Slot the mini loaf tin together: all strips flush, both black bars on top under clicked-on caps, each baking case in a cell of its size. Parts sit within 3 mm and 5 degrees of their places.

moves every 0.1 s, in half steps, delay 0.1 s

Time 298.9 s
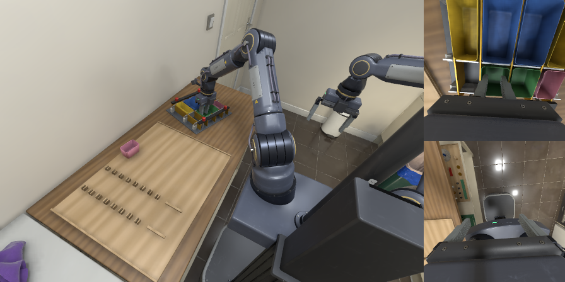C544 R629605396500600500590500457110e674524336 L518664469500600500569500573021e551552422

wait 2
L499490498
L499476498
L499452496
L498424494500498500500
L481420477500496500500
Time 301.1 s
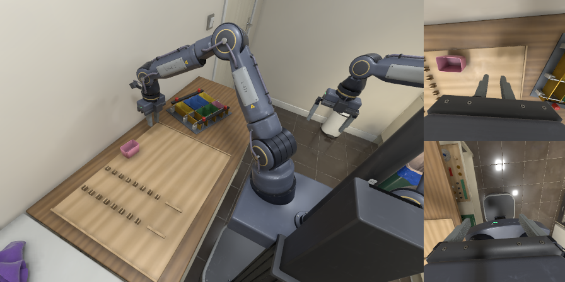C544 R629605396500600500590500457110e674524336 L459647417500600500556500583026e525548402

L419498426501494502500
L424498428
L438498442500496500500
L457498459
L476498477
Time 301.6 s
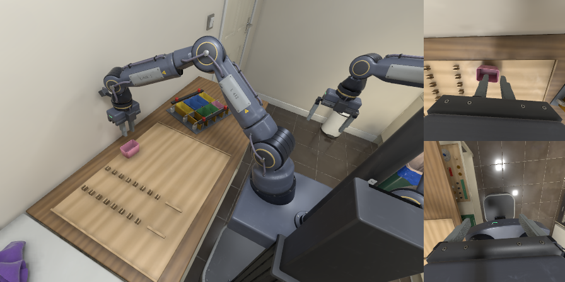C544 R629605396500600500590500457110e674524336 L438647398500600500552500585026e510559396

hold
hold
hold
hold
hold
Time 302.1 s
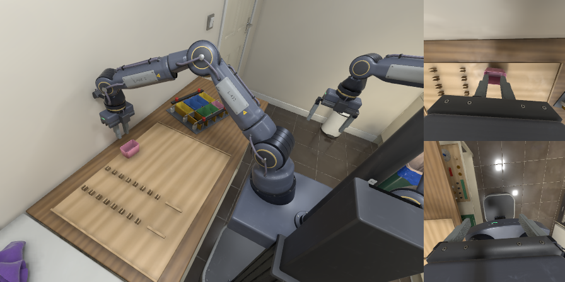C544 R629605396500600500590500457110e674524336 L436647396500600500552500585026e509559396

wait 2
L507506495
L512518493
L522534490500502500500
L527548488500504500500
L524554489501504502500
L515550494
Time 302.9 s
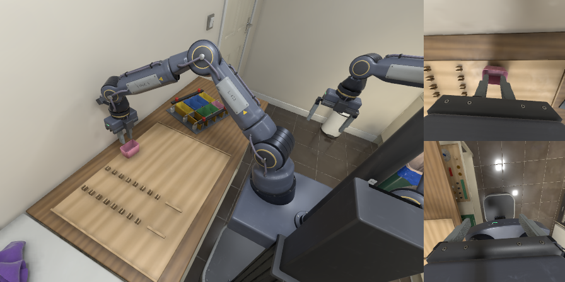C544 R629605396500600500590500457110e674524336 L440654395500600500553500585026e509559396

L507540495500502500500
L503528497
hold
hold
L501498497
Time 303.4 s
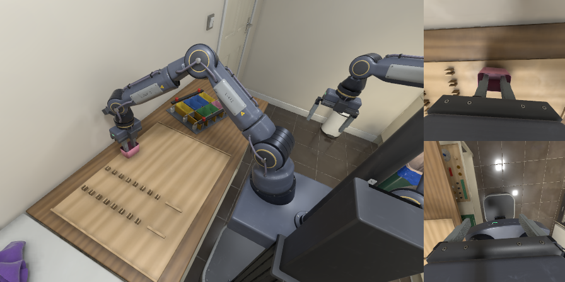C544 R629605396500600500590500457110e674524336 L442664394500600500555500584026e508562397

hold
hold
hold
L501498497500500500517
hold
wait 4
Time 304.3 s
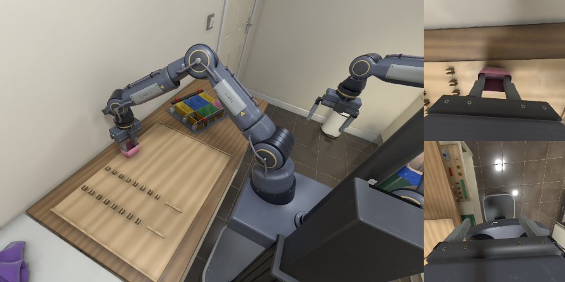C544 R629605396500600500590500457110e674524336 L442663394500600500555500584041e508562397

L502492499
L502478499
L502454499
L501428497
L505418502500492500500
L515428511500478500500
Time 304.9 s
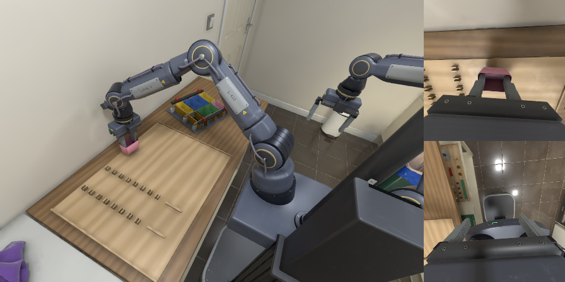C544 R629605396500600500590500457110e674524336 L442653394500600500554500584041e512555396

L531450527500468500500e537472514
L549474546502464499500
L563490560502462499500
L566496563500462500500
L568498562500462500500
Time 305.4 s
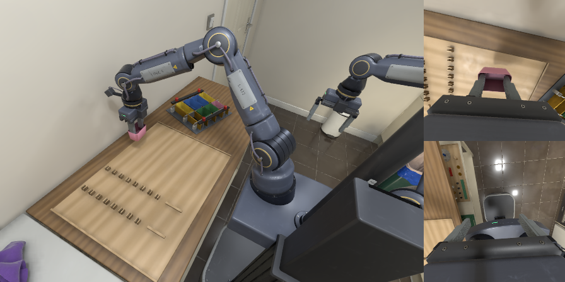C544 R629605396500600500590500457110e674524336 L451644403500600501530499595041e521549399

L569500564500462500500
L568500562500464500500
L569500564499462498500
L566500563500462500500
L568500562500462500500
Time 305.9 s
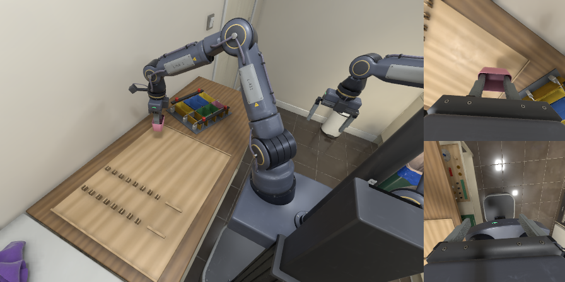C544 R629605396500600500590500457110e674524336 L469644421500600500496500600041e533544403

L568500562502462499500
L568500562502462499500
L569500564500462500500
L569498564500462500500e550504530
L569500564500462500500
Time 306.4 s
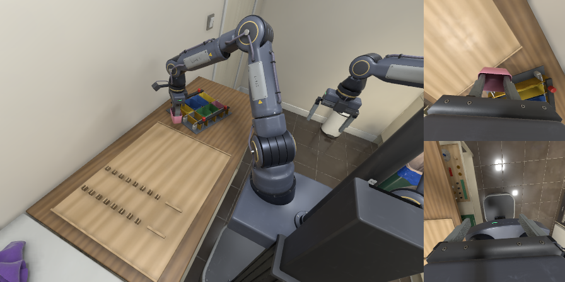C544 R629605396500600500590500457110e674524336 L486644438499600500463500593041e544542408

L568500562502462499500
L567500560502462499500
L562498556500466500500
L551498545500472500500
L535498532500480500500
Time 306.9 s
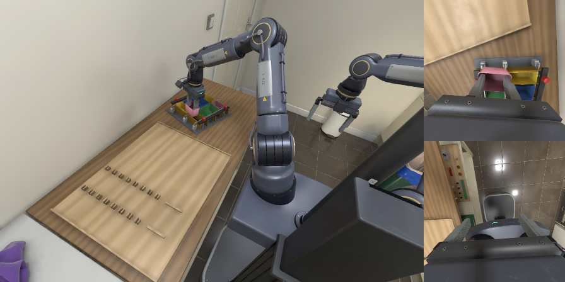C544 R629605396500600500590500457110e674524336 L503645455499600500434500575041e557544415

L519498516502488499500
hold
hold
hold
hold
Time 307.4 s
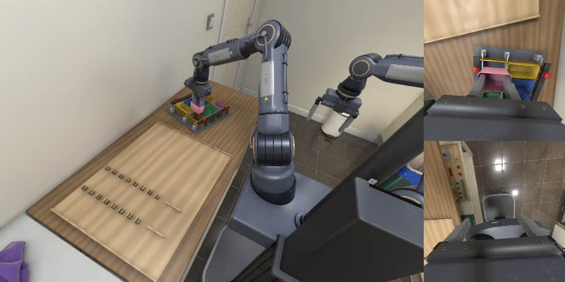C544 R629605396500600500590500457110e674524336 L508645459500600500427500568041e560545417

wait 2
L501512497
L501526497
L500534496
L499534496
L501528497500500500500
